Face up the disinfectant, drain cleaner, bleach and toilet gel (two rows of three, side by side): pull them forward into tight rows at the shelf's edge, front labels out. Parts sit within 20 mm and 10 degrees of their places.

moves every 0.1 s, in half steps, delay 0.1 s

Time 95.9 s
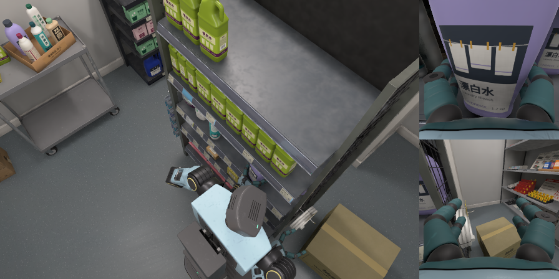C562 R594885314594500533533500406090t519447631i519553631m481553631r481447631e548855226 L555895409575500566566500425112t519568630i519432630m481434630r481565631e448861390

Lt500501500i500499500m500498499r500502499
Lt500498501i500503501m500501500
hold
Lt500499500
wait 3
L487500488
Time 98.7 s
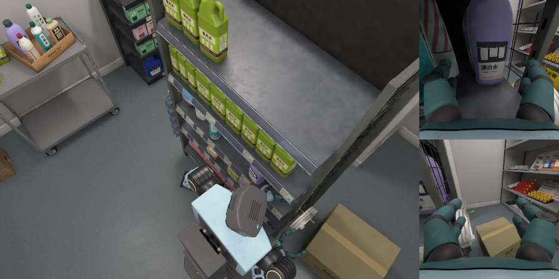C562 R594885314594500533533500406090t519447631i519553631m481553631r481447631e548855226 L588888384595500533533500405112t519570629i519430629m481430629r481570629e464870387

L513500505
L529502510e528504506
L551510518
L566522523t500497501i500503501m500502500r500496501
L577534527m500502501r500497501
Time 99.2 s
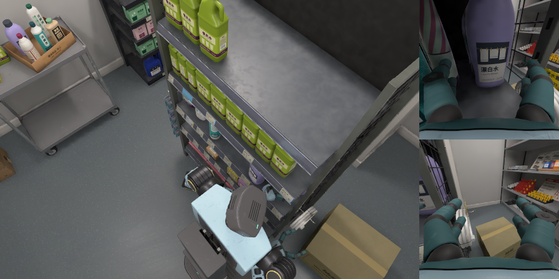C562 R594885314594500533533500406090t519447631i519553631m481553631r481447631e548855226 L591888386594500533533500406112t519570629i519430629m481430629r481570629e468870388

L581540528i500502501
L577534527
L570522524
L557510521
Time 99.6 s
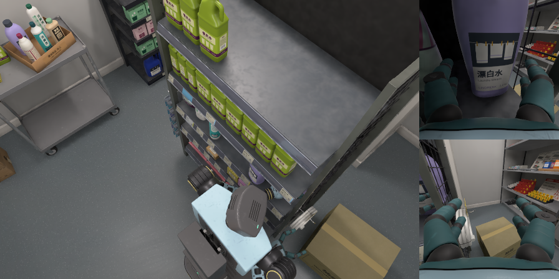C562 R594885314594500533533500406090t519447631i519553631m481553631r481447631e548855226 L604894390594499533533500406112t519568630i519432630m481432630r481568630e480872387

L544502517
L527500511
hold
hold
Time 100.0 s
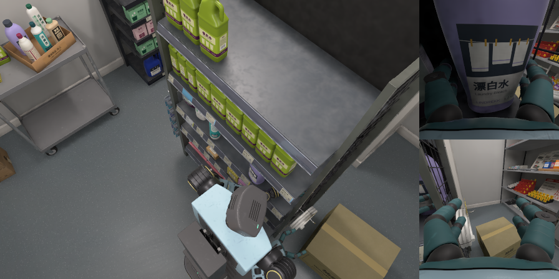C562 R594885314594500533533500406090t519447631i519553631m481553631r481447631e548855226 L612895393595500533533500405112t519566630i519432630m481432630r481566631e488872387

Lt500499501i500506501m500506501r500493500
L504498499i500512501m500512501r500487500
Li500512501m500512501
Li500512500m500512500r500502500
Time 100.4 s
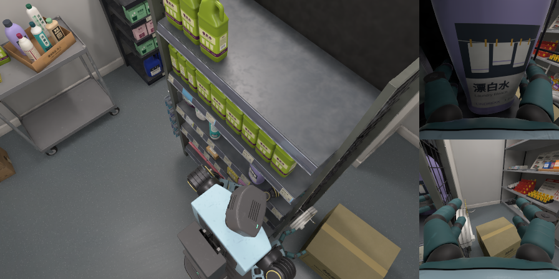C562 R594885314594500533533500406090t519447631i519553631m481553631r481447631e548855226 L612895393595500532532500405111t519565631i519437631m481437631r481562631e489871387

Li500501500m500508500r500502501
Lt500491502i500513503m500512502r500481503
Lt500480505i500527503m500525503r500461502
Lt500471505i500541500m500538500r500451498
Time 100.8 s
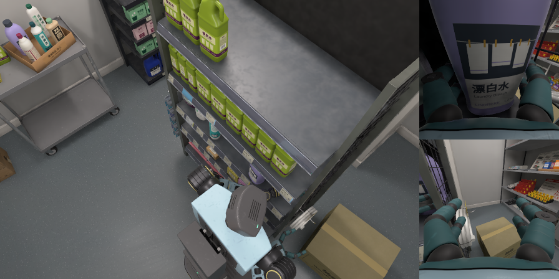C562 R594885314594500533533500406090t519447631i519553631m481553631r481447631e548855226 L613895394595500532532500405105t519565632i519443631m481445631r481561631e489871387

Lt500474504i500542499m500540499r500455498
L500492502i500544499m500541499r500457498
L500486502i500543499m500542498
Lt500477503
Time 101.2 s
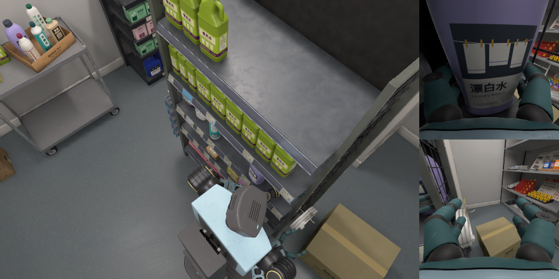C562 R594885314594500533533500406090t519447631i519553631m481553631r481447631e548855226 L613895393595500532532500405101t519560633i519442631m481444632r481556631e489872387

L500486502
Lm500541499
hold
hold
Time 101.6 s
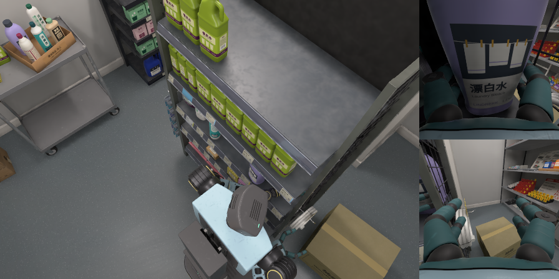C562 R594885314594501533533500406090t519447631i519553631m481553631r481447631e548855226 L613894394595500533533500405101t518559633i519442631m481444632r481556631e488872387

hold
L482494491500502500500
L464494485
L439494474500504500500e445498511
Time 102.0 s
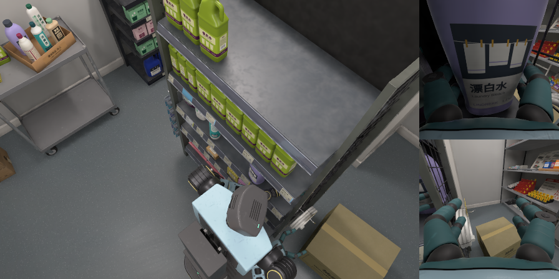C562 R594885314594501533533500406090t519447631i519553631m481553631r481447631e548855226 L613894394595500532532500405101t518559633i519442631m481444632r481556631e488872387

L417490466500506498500e428494515
L395490458500508498500
L380490455502510498500
L370492453502512498500
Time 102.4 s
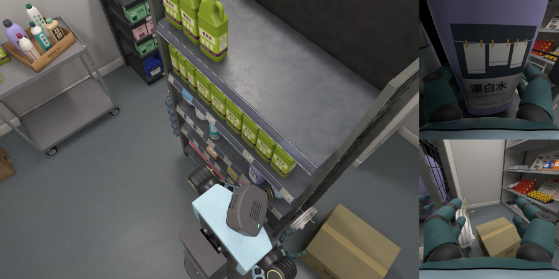C562 R594885314594500533533500406090t519447631i519553631m481553631r481447631e548855226 L601893389595501530530500405101t518559633i519442631m481444632r481556631e477871388

L366494452502512498500
L364494457500512498500
L363494461500512498500m500542498r500458498
L361494471500512498500e416434550
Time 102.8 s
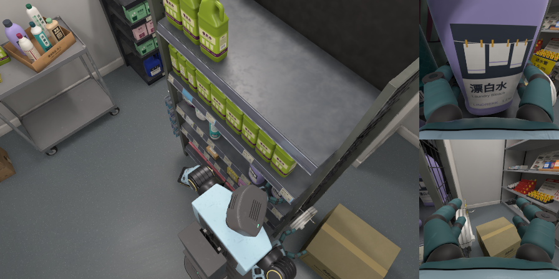C562 R594885314594500533533500406090t519447631i519553631m481553631r481447631e548855226 L580893381597501524524500403101t518559633i519442631m481444632r481556631e459866392

L359496482500514498500
L360496504500514498500
L364496526500514498500
L374494555502514498500
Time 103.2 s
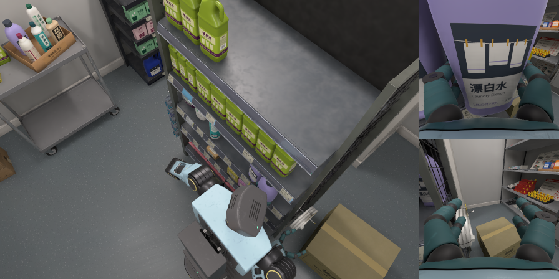C562 R594885314594500533533500406090t519447631i519553631m481553631r481447631e548855226 L558893378599501516516500401101t518559633i519442631m481444632r481556631e446854401

L388496578502514498500
L406494601502516498500
L420496615500516500500
L434496626500516500500
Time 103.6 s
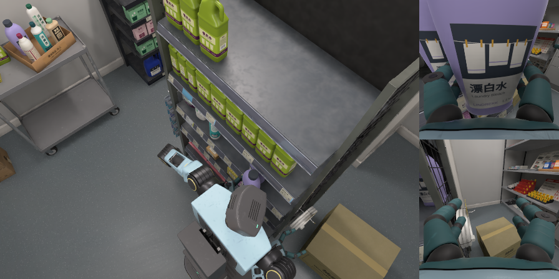C562 R594885314594500533533500406090t519447631i519553631m481553631r481447631e548855226 L540893389600500508508500400101t518559633i519442631m481444632r481556631e440837412

L446496634502514500500
L461494639502514498500
L478494641502516498500
L500494637500516500500
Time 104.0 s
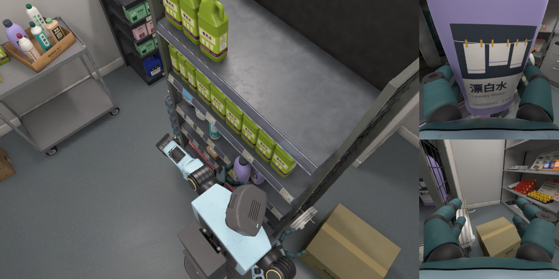C562 R594885314594500533533500406090t519447631i519553631m481553631r481447631e548855226 L530893409600500499499500400101t518559633i519442631m481444632r481556631e441826418

L516494627500514500500
L534492603502512500500i499544499m499542499r499459498
L544492577502510500500
L547492550
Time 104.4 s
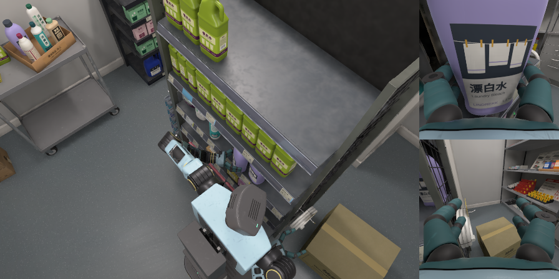C562 R594885314594500533533500406090t519447631i519553631m481553631r481447631e548855226 L531894429599500489489499401101t518559633i519442631m481444632r481556631e443827420

L543494530502504502500
L528500515
L513510505t501483503i499533501m499532501r499469500
L504508499500500500500t500495502i500511502m500511502r500490502
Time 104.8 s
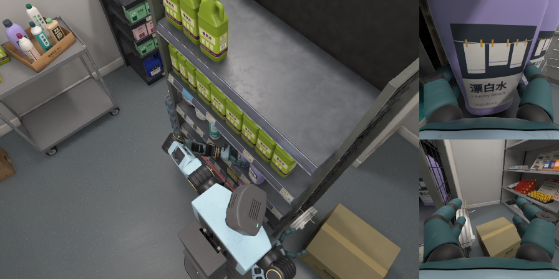C562 R594885314594500533533500406090t519447631i519553631m481553631r481447631e548855226 L538894436599500485485500401101t518559633i519442631m481444632r481556631e447831420

Lt500501500i500499500m500499500r500501500
Lt500503500i500497500m500497500r500503500
Lt500504499i500495500m500495500r500504500
Lt500510496i500490498m500488498r500513498
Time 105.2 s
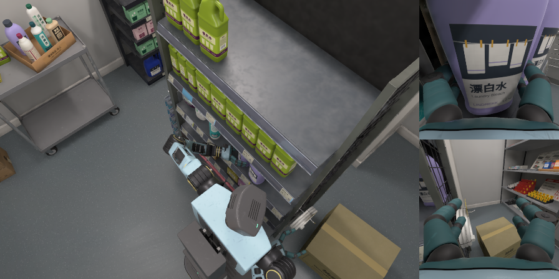C562 R594885314594500533533500406090t519447631i519553631m481553631r481447631e548855226 L539895436599500485485500401106t518562632i519439631m481442631r481558631e447833420

Lt500510495i500490498r500511498
Lt500504498i500494498m500493498r500507498
Li500499499
Li500501500
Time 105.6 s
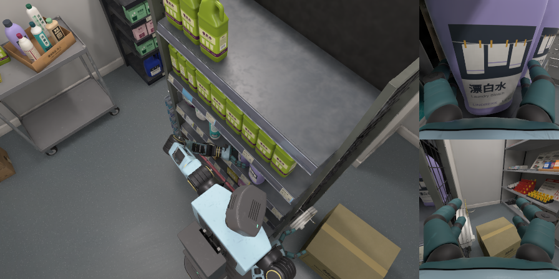C562 R594885314594500533533500406090t519447631i519553631m481553631r481447631e548855226 L539895436599500485485500401112t518571628i519430629m481431630r481569629e447833420

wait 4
L501498496
hold
hold
hold
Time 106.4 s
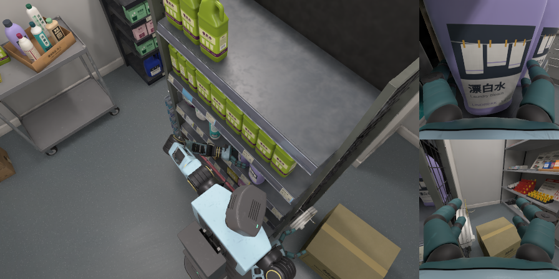C562 R594885314594500533533500406090t519447631i519553631m481553631r481447631e548855226 L539895436599500485485500401112t518570629i519431629m481431629r481569629e447832420

hold
L484498501500494500500
L467498501500488500500
L452498496500478500500
L446498485502470498500
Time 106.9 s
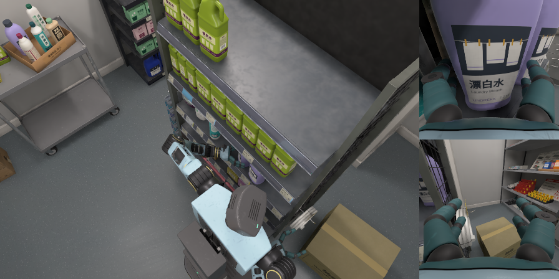C562 R594885314594500533533500406090t519447631i519553631m481553631r481447631e548855226 L536895436599500489489500401112t518570629i519431629m481431629r481569629e446831420

L452498465502462498500
L464496446500456500500
L481490426500452500500
L496484413500452500500
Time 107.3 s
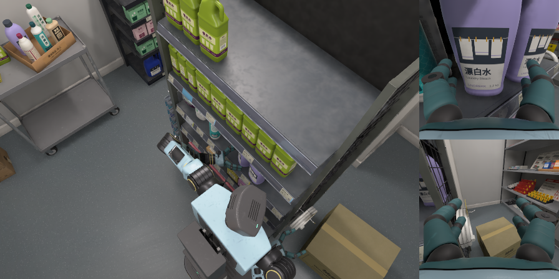C562 R594885314594500533533500406090t519447631i519553631m481553631r481447631e548855226 L529894431600499510510500400112t518570629i519431629m481431629r481569629e442827419

L508478402500450500500
L517472396500450500500i500499500r500501500
L523472393500450502500e490560461
L526472390500450502500e495584444
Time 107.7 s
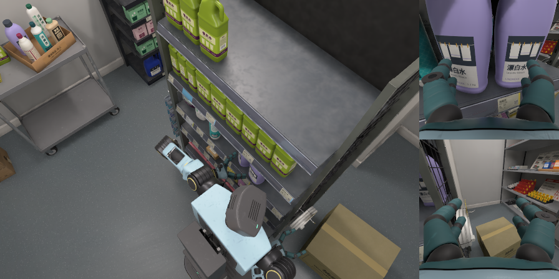C562 R594885314594500533533500406090t519447631i519553631m481553631r481447631e548855226 L530891416593499537537500407112t518570629i519430629m481431629r481570629e439828416

L528480390500450502500
L531486392500452500500t500501500m500499500
L530492400500456500500
L528496410500462500500
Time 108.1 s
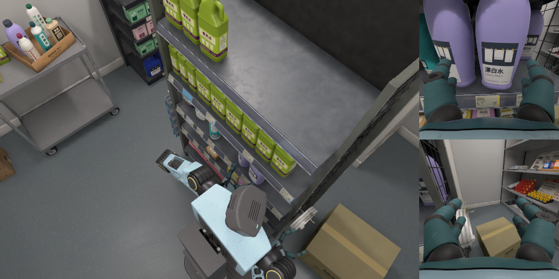C562 R594885314594500533533500406090t519447631i519553631m481553631r481447631e548855226 L534888400579500561561500421112t518570629i519430629m481430629r481570629e438843405

L523498426500470500500
L519500443498476500500
L511498465
hold
